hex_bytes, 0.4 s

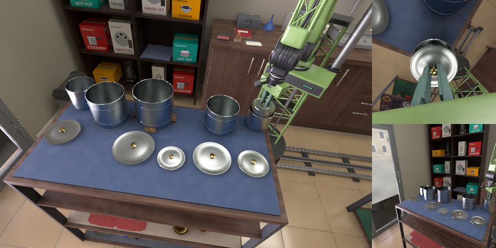R 397 575 687, 0 100 0, -51 0 86, 15. Base. Camera 1610, 4 72 69, 100 -6 0

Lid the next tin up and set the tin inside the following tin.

8077FF9D3800800800FFF800800800
